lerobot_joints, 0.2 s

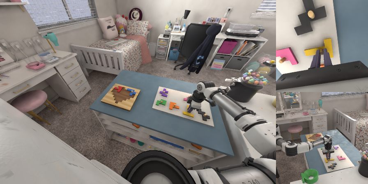R joints 64 93 -96 98 92 -84 -60, 746 -136 34, 0 0 -100, -100 -7 0, 11. Torso joints 520. Base. Camera 243 35 595, 64 31 -71, 43 -90 0
{"j1.pos": 63.8, "j2.pos": 92.8, "j3.pos": -95.9, "j4.pos": 98.2, "j5.pos": 92.1, "j6.pos": -83.9, "j7.pos": -59.9, "grip.pos": 10, "t1.pos": 520.3, "forward.pos": 0.0, "left.pos": 0.0, "turn_left.pos": 0.0}

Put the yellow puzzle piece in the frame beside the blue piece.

{"j1.pos": 64.0, "j2.pos": 93.8, "j3.pos": -94.3, "j4.pos": 98.3, "j5.pos": 93.3, "j6.pos": -85.3, "j7.pos": -60.0, "grip.pos": 0, "t1.pos": 520.4, "forward.pos": -0.2, "left.pos": -0.1, "turn_left.pos": 0.0}
